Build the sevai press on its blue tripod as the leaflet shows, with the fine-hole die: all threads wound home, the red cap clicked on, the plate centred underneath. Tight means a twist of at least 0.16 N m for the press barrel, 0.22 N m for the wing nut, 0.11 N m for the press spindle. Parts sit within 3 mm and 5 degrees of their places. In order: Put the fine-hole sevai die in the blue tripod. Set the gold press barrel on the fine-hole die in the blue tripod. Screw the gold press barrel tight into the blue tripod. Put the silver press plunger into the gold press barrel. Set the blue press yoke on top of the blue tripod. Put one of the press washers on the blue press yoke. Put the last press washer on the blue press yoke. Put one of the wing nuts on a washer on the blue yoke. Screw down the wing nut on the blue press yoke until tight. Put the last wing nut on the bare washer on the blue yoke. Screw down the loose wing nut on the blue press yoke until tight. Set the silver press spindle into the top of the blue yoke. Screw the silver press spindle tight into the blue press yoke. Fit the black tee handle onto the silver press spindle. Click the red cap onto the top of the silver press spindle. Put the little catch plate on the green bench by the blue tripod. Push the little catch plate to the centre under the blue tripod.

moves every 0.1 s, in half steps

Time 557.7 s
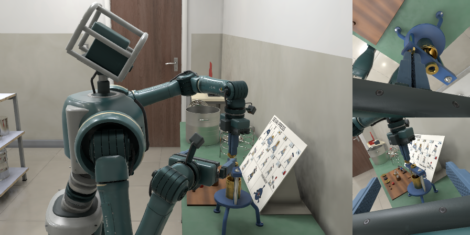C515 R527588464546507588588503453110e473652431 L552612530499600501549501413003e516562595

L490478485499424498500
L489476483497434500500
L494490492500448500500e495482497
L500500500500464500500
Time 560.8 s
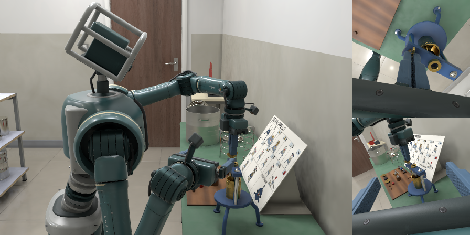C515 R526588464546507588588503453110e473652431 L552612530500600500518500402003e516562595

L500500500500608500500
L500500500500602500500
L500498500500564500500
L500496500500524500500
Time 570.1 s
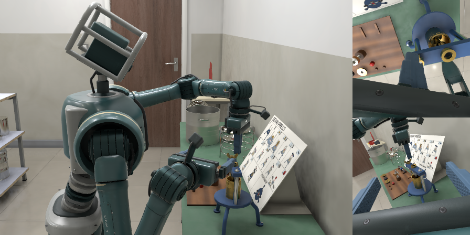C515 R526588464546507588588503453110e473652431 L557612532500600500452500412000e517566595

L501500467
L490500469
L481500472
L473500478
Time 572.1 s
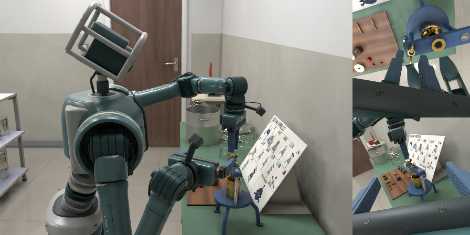C515 R526588464546507588588503453110e473652431 L552608530500600500452500412026e516564595

hold
L500514500500490500500
L500528500500482500500
L500532500500484500500
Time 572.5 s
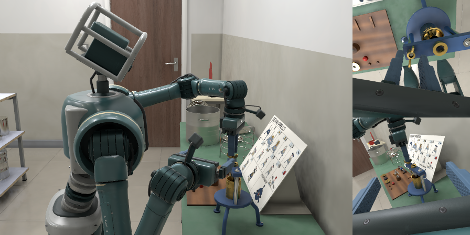C515 R526588464546507588588503453110e473652431 L552612530500600500460500409026e517566596

L502526499500492500500
L499516498
hold
hold
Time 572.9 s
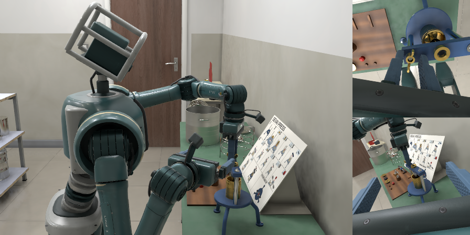C515 R526588464546507588588503453110e473652431 L552615529500600500461500408026e517567596

L501500502500500500474
hold
hold
hold
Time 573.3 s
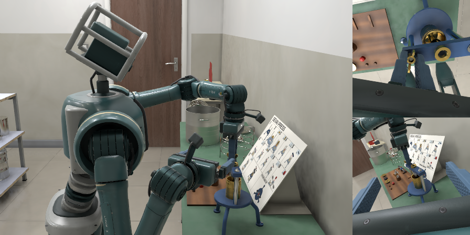C515 R526588464546507588588503453110e473652431 L552615530500600500461500408014e517567596

hold
hold
L500500500500538500500
L500500500500578500500
L500500500500596500500
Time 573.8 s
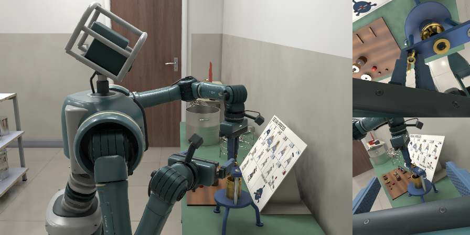C515 R526588464546507588588503453110e473652431 L552615530500600500432500427014e517568596

L500500500500598500500
L500500500500598500500
L500500500500598500500
L500500500500596500500
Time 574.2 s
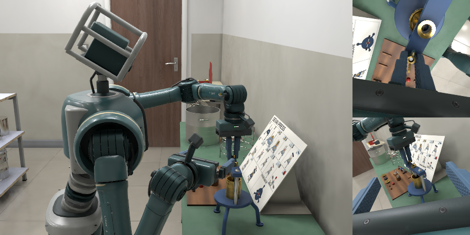C515 R526588464546507588588503453110e473652431 L552615529500600500401500490014e517570596

L501500502500594500500
L503500500500576500500
L503500500500556500500
L503500500500546500500
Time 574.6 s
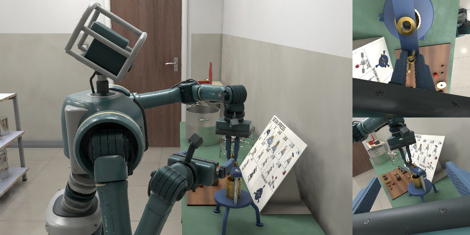C515 R526588464546507588588503453110e473652431 L552615529500600500408500540014e518571596

L503500500500544500500
L503500500500544500500
L503500500500544500500
L503500500499544498500
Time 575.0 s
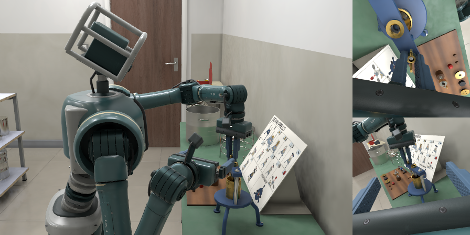C515 R526588464546507588588503453110e473652431 L552615530500600501425499567014e518572595

L502502499499544498500
L502502499500544500500
L502502499500544500500
L502502499500544500500
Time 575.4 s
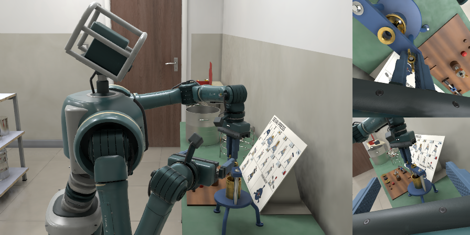C515 R526588464546507588588503453110e473652431 L552615530500600500450500587013e518572596

L502502499500546500500
L502502499500546500500
L502502499500544500500
L502502499500534500500
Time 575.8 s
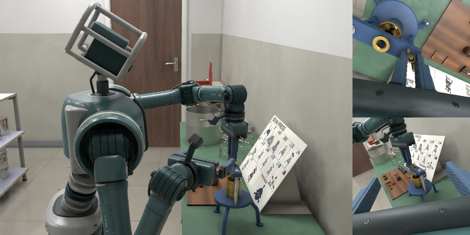C515 R526588464546507588588503453110e473652431 L552615530500600501479499598013e518573595

L502502499500524500500
L502502499499518498500
L500500500500494500500
hold
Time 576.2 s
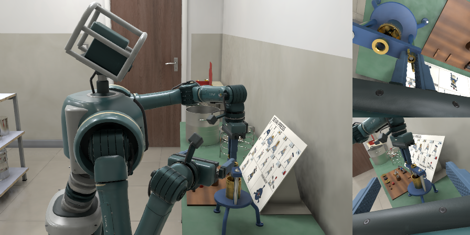C515 R526588464546507588588503453110e473652431 L552615530500600501482499598014e518573596

hold
hold
hold
L500500500500500500514
L500500500500500500513
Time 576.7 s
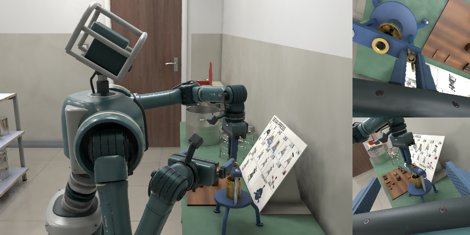C515 R526588464546507588588503453110e473652431 L552615530500600501482499598020e518573595

hold
hold
hold
hold
L500476500
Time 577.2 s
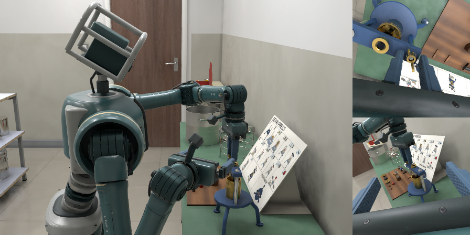C515 R526588464546507588588503453110e473652431 L552615530500600501481499598026e518573595

L500454506499496498500e494462502
L500452537498474489500e478452542
L500470574497450479500e465466580
L499492601491432471500e452492610
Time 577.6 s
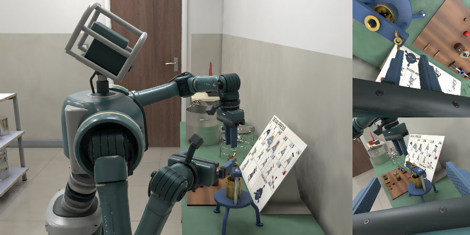C515 R526588464546507588588503453110e473652431 L552607540511599500458505591026e514565603

L498508612487424469500e440504617
L495522617482420473500
L494532619479420478500
L494546619478422490500e425552593
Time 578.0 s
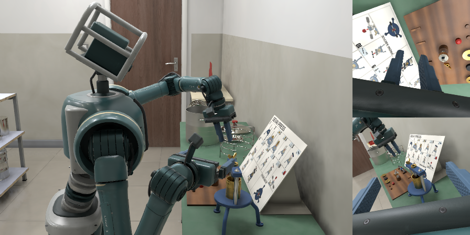C515 R526588464546507588588503453110e473652431 L551612565530596498419526552026e500569628

L491560616477424498500
L489572610481426508500
L485580605483430517500
L485588600485434523500
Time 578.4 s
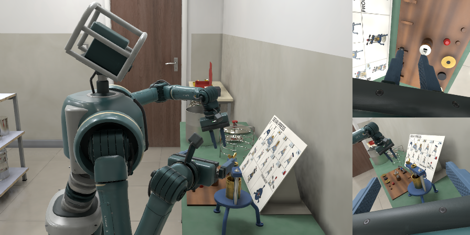C515 R526588464546507588588503453110e473652431 L548627587523597499403523499026e485579641

L483592597490436525500
L484594592494438526500
L485594587495442525500
L489592567498454520500
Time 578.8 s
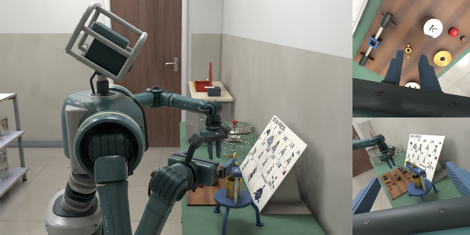C515 R526588464546507588588503453110e473652431 L545647606505600499410504457026e478586645

L492586546500468513500
L495568522501484507500e505516496
L497548508
L501524502
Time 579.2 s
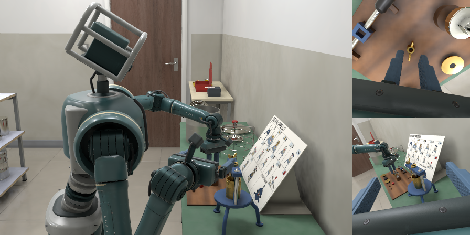C515 R526588464546507588588503453110e473652431 L544660611500600500415500447026e479590645

hold
L500500500
hold
L500502500500498500500
L502516499500494500500
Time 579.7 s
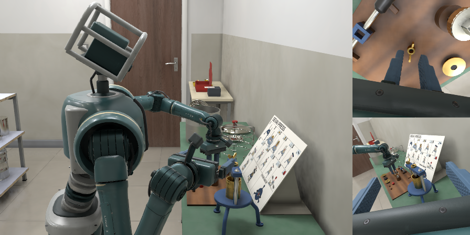C515 R526588464546507588588503453110e473652431 L544661611500600500415500447026e479591644

L500530497500492500500
L500534497500494500500
L500530500
L500520500
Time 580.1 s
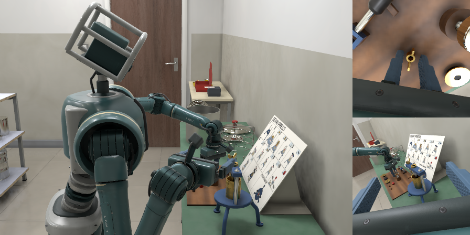C515 R526588464546507588588503453110e473652431 L544668610500600500417500444026e480593644

hold
hold
L500500500500500500474
hold
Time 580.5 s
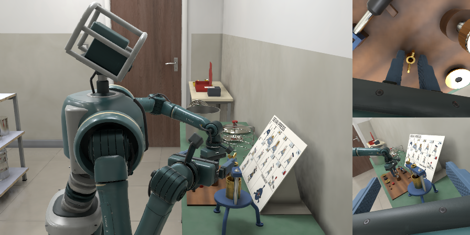C515 R526588464546507588588503453110e473652431 L545668610500600500417500444019e480594643

hold
hold
hold
hold
L500478500
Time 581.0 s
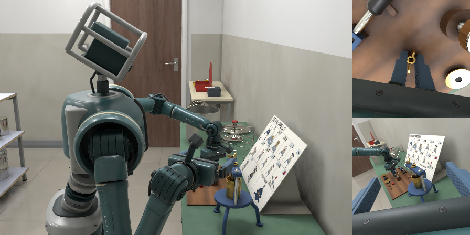C515 R526588464546507588588503453110e473652431 L544668610500600500417500444014e480594643

L500452500
L500424500
L500410497500498500500
L501404486500494500500
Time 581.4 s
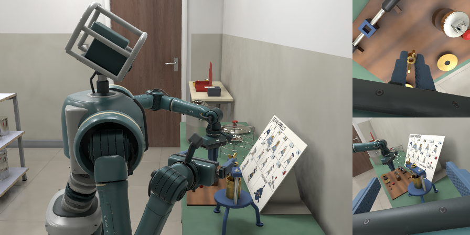C515 R526588464546507588588503453110e473652431 L545652610500600500418500443014e478589645

L502404475500488500500
L502406451500480500500e525462489
L504412428500470500500
L504422410500460500500
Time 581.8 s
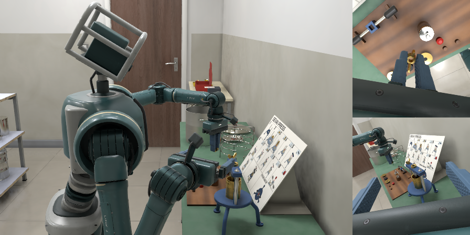C515 R526588464546507588588503453110e473652431 L545632598501600500429501429014e482582643

L504430400498456501500
L504434397498454501500
L504436394500452500500
L504438391500452500500
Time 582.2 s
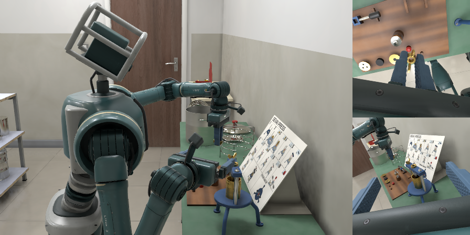C515 R526588464546507588588503453110e473652431 L546618576501600500457501410014e495576634

L504444388500450500500
L506452387500448500500e557460425
L506458384500448500500
L504466381498448501500
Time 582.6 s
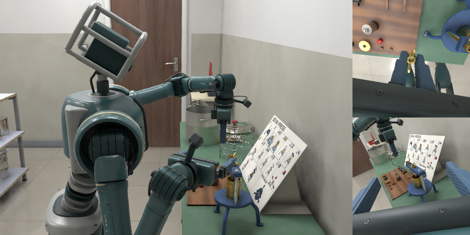C515 R526588464546507588588503453110e472652431 L547608552500600501493501400014e507568618

L504474378499446498500
L507484379499444498500
L505492377499444498500
L505498377500444500500
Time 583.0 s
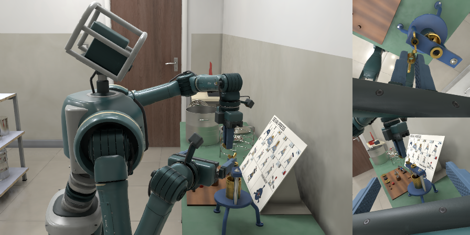C515 R526588464547507588588503453110e472652431 L548605526500600500532500405014e516563596

L505500380500446500500
L506504390499452498500
L504510407499458498500
L503520439499472498500
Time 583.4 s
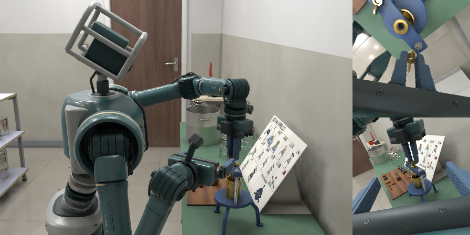C515 R526588464547507588588503453110e472652431 L548607504500600501562501421014e518561574

L501526470499486498500
L501520492
hold
L500500500500500500500
hold
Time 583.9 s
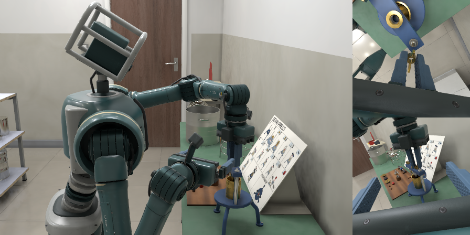C515 R526588464546507588588503453110e472652431 L549610502500600500565500424014e519563571

L501500502
L503502503
L507504505
L509504508
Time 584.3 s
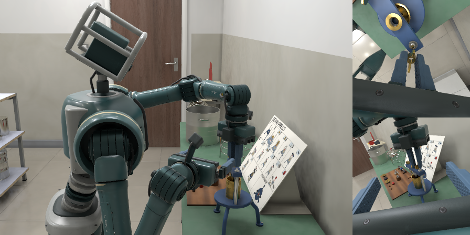C515 R526588464546507588588503453110e472652431 L550611503500600500565500424014e519563571

L509504508
L508504506
L508506506
L508506506
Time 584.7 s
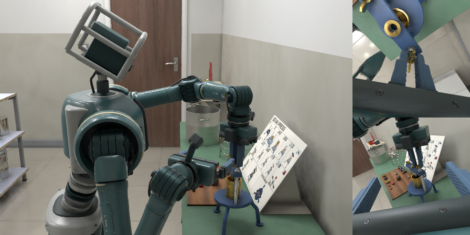C515 R526588464546507588588503453110e472652431 L551612504500600500565500424014e519564572

L508506506
L505508503
L504510502
L501512502
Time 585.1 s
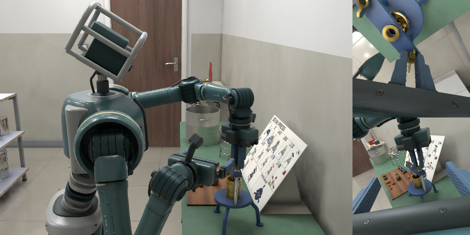C515 R526588464546507588588503453110e472652431 L552613505500600500565500424014e519565572

L500512500
hold
L500500500500500500500
hold
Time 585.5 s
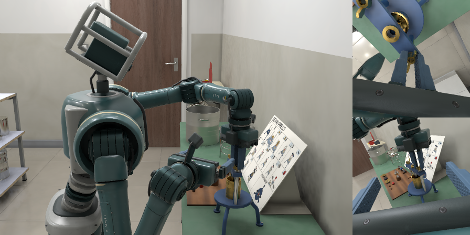C515 R526588464546507588588503453110e472652431 L552614505500600500565500424014e519565572

hold
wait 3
L502500499500542500500
L502500499500586500500
L502500499500606500500
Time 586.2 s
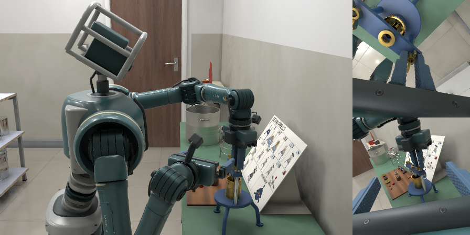C515 R526588464546507588588503453110e472652431 L552614505500600500539500408014e519566572

L500500500500608500500
L500500500500608500500
L501500502500608500500
L500500503500608500500
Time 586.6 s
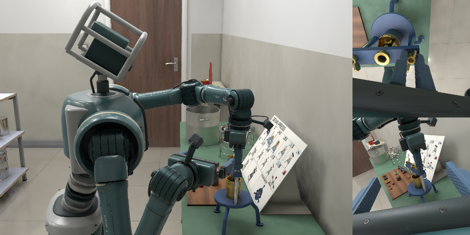C515 R526588464546507588588503453110e472652431 L552614505500600500463500407014e520567572

L500500503500600500500
L501498504500564500500
L501496504500526500500
hold
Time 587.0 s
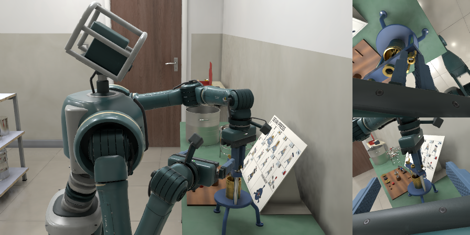C515 R526588464546507588588503453110e472652431 L552614504500600500424500435014e520568572

hold
L500500500500500500500
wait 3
L498500501500500500515
L498500501500500500508
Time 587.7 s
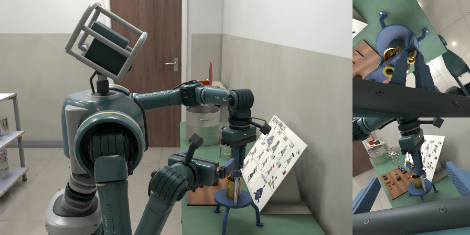C515 R526588464546507588588503453110e472652431 L552614504500600500423500436016e520568572

hold
hold
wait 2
L501488502500498500500
L503476503
